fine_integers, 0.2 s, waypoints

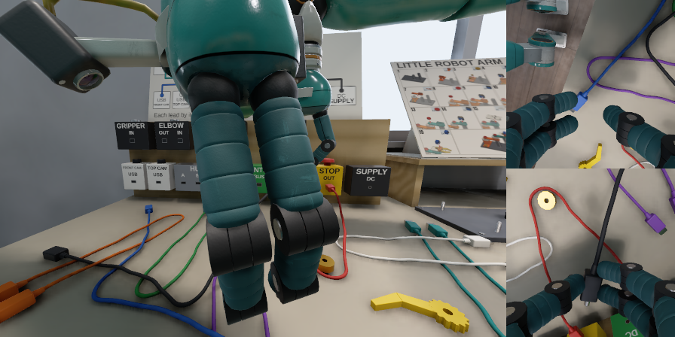R 463 -144 129, 8 -8 -99, 67 75 0, 9, tips 0 -13 145, 12 13 146, -12 12 146. L 285 -31 104, -1 -11 -99, 100 7 -2, 21, tips 0 20 146, 12 -19 147, -12 -18 146. Base. Head -9 9. Camera 188 -15 174, 97 -16 -16, -16 -99 0
46299,-14371,12910,10830,28356,-686,875,0,-1293,14452,1151,1347,14574,-1151,1237,14602,28540,-3103,10366,20871,22502,-1411,2128,0,1961,14553,1152,-1923,14698,-1152,-1832,14647,0,0,0,-1641,1614

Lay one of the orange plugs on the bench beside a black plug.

46284,-14372,12947,10828,28352,-683,0,0,500,13617,1152,1,13972,-1151,-173,13996,29098,-1672,10362,17808,24861,-1244,2152,0,2003,14559,1152,-1934,14727,-1152,-1858,14605,-1,-5,0,-1641,1614
